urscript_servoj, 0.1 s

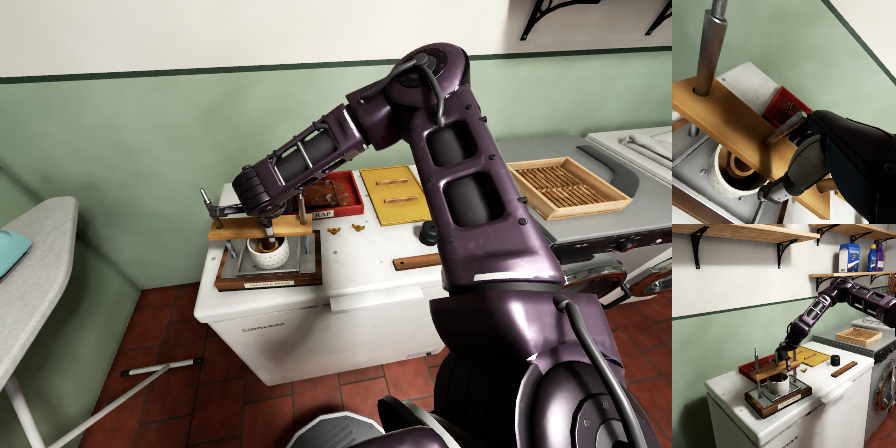R joints 115 29 -130 110 63 -67 116, 534 -115 153, 2 3 -100, 90 -43 0, 71, tips 12 -2 104, 17 82 106, 3 82 105, -11 81 102, -24 78 91. Torso joints 700. Base. Head -30 46. Camera 121 -42 571, 59 -35 -73, -50 -86 0
servoj([2.0035, 0.5024, -2.2647, 1.9224, 1.0910, -1.1634, 2.0207])
rq_move(30)
set_thumb([0.012, -0.002, 0.104])
set_index([0.017, 0.082, 0.106])
set_middle([0.003, 0.082, 0.105])
set_ring([-0.011, 0.081, 0.102])
set_little([-0.024, 0.078, 0.091])
set_torso([0.700])
set_base([0.000, 0.000, 0.0000])
set_head([-0.5275, 0.8110])

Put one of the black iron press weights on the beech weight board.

servoj([2.0033, 0.5036, -2.2653, 1.9226, 1.0900, -1.1631, 2.0207])
rq_move(15)
set_thumb([0.012, -0.005, 0.104])
set_index([0.017, 0.084, 0.106])
set_middle([0.003, 0.084, 0.106])
set_ring([-0.011, 0.084, 0.102])
set_little([-0.024, 0.084, 0.088])
